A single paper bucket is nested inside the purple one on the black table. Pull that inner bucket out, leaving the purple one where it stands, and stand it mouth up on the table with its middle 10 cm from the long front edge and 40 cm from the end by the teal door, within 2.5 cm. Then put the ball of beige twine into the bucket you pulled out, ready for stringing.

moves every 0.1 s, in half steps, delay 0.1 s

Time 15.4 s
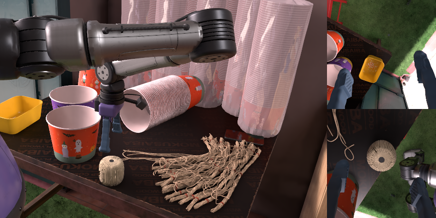C525 R469635464500600500481500402100e523541420 L356558477500600500406500467100e292515431

R500522500
R500506500
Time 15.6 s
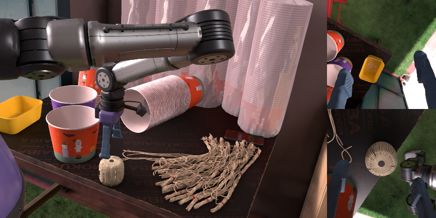C525 R469638464500600500481500402100e523541421 L356558477500600500406500467100e292515431

hold
hold
R500518500
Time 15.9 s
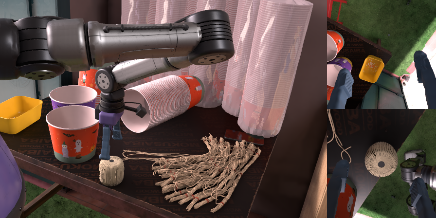C525 R469638464500600500481500402100e523541421 L356558477500600500406500467100e292515431

R500538500
R500550500
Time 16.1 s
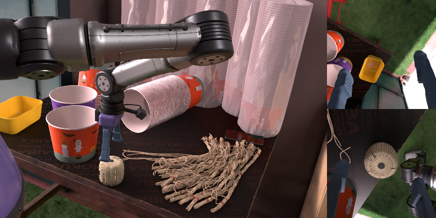C525 R469642464500600500481500402100e523543423 L356558477500600500406500467100e292515431

R502554499500500500497
R500548500
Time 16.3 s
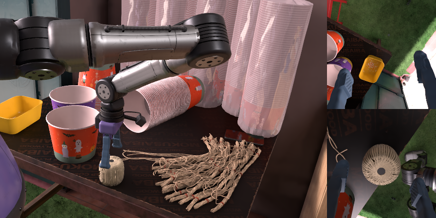C525 R469648464500600500481500402100e522545426 L356558477500600500406500467100e292515431

R500540500500500500493
R500532500
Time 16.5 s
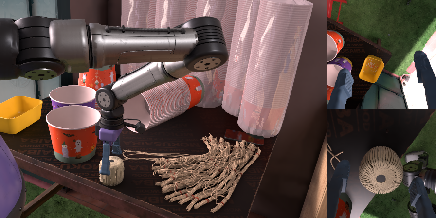C525 R469653464500600500481500402093e521548429 L356558477500600500406500467100e292515431

R500526500
R500516500
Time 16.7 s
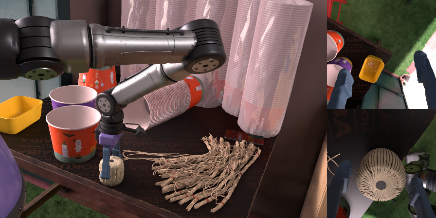C525 R469656464500600500481500402093e521549430 L356558477500600500406500467100e292515431

hold
R500500500
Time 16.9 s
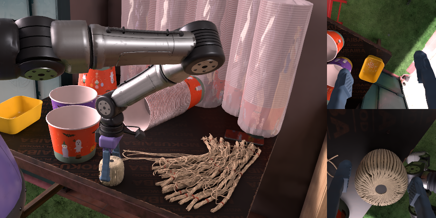C525 R469657464500600500481500402093e521550431 L356558477500600500406500467100e292515431

R500500500500500500467
hold
hold
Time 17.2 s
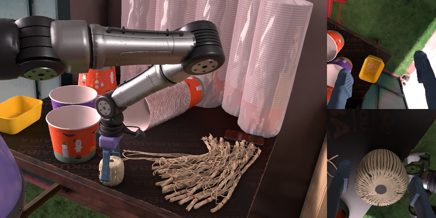C525 R469657464500600500481500402092e521550431 L356558477500600500406500467100e292515431

hold
hold
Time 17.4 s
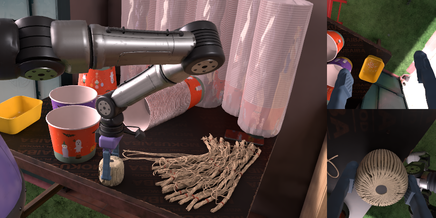C525 R469657464500600500481500402071e521550431 L356558477500600500406500467100e292515431

hold
hold
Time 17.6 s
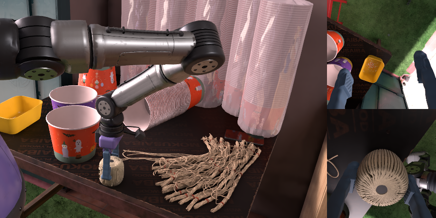C525 R469657464500600500481500402070e521550431 L356558477500600500406500467100e292515431

hold
R500476500
R500450500
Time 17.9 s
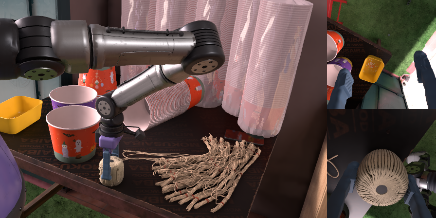C525 R470655464500600500481500402070e521548430 L356558477500600500406500467100e292515431

R500434500
R498424501
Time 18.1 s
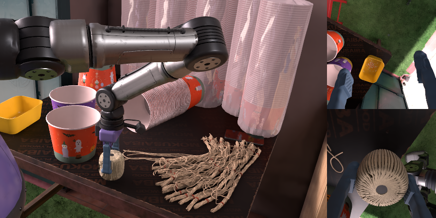C525 R469647464500600500481500402070e522545426 L356558477500600500406500467100e292515431

R500412500e509470454
R498404501e510476449
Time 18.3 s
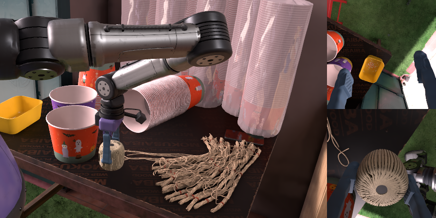C525 R469638464500600500481500402070e523541421 L356558477500600500406500467100e292515431

R492402506
R484408516
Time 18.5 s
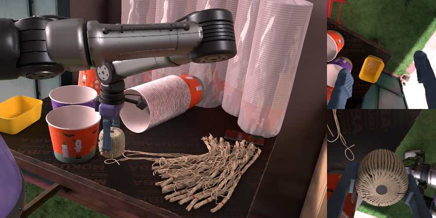C525 R469626464500600500481500402070e524539416 L356558477500600500406500467100e292515431

R466426534
R445446554
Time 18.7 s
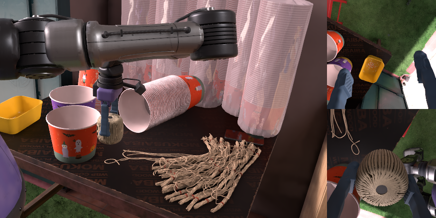C525 R465618468500600500481500402070e524540417 L356557477500600500406500467100e292515431

R433472568
R429494573
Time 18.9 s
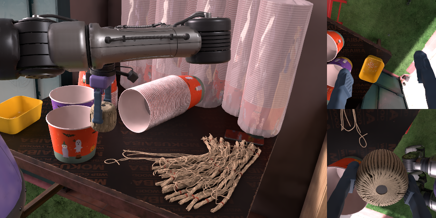C525 R458614475500600499481499402070e521546428 L356558477500600500406500467100e292515431

R429504573
R428506571
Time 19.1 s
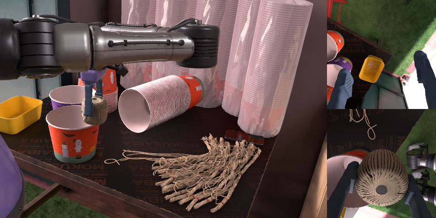C525 R450615483500600499481499402070e517552440 L356558477500600500406500467100e292515431

R430504570
R436504565e446528573
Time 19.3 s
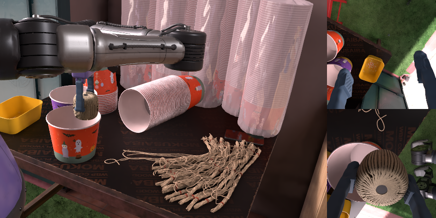C525 R442615491500600499481499402070e510557450 L356558477500600500406500467100e292515431

R452502549
R467500533
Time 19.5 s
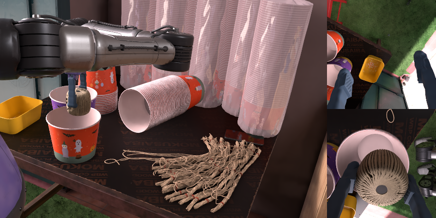C525 R437616497500600499481499402070e505559456 L356558477500600500406500467100e292515431

R484500516
R495500503
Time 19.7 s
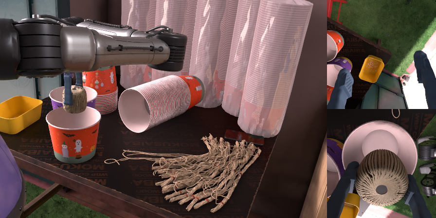C525 R434616499500600499481499402070e503560458 L356558477500600500406500467100e292515431

hold
R500500500
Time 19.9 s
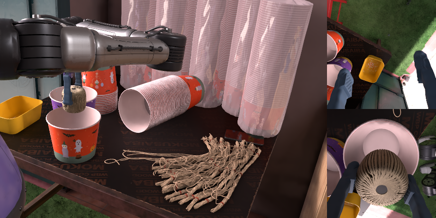C525 R434616499500600500481500402070e503560458 L356558477500600500406500467100e292515431

R500504500
R500522500
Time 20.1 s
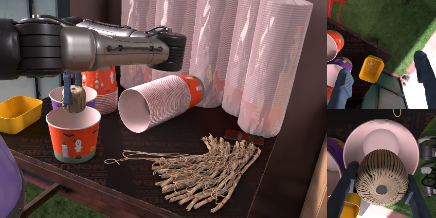C525 R434616499500600500481500402070e503560458 L356558477500600500406500467100e292515431

R500544500
R500564500
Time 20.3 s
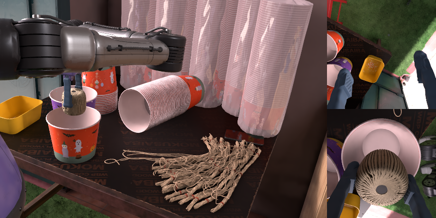C525 R434621499500600499481500402070e503561458 L356558477500600500406500467100e292515431

R500576500
R502580499
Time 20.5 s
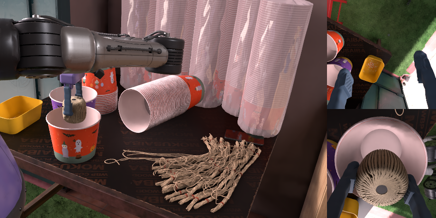C525 R434630499500600499481499402070e502564458 L356558477500600500406500467100e292515431

R502580499
R500578500
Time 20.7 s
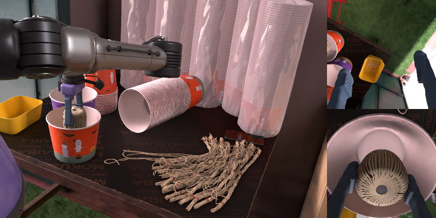C525 R434639499500600499481499402070e501567458 L356558477500600500406500467100e292515431

R500572500
R500556500
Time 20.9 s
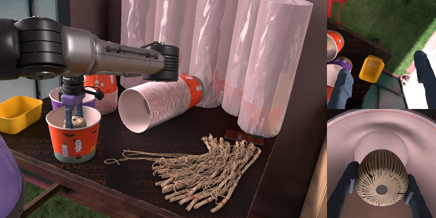C525 R434647499500600499481499402070e500570459 L356558477500600500406500467100e292515431

R500538500
R500528500e495504503
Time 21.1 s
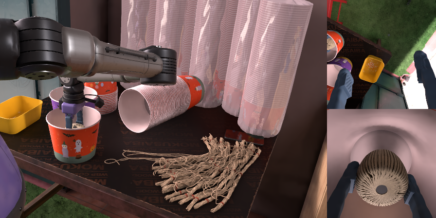C525 R434652499500600499481499402070e499572459 L356558477500600500406500467100e292515431

R500522500
R500510500
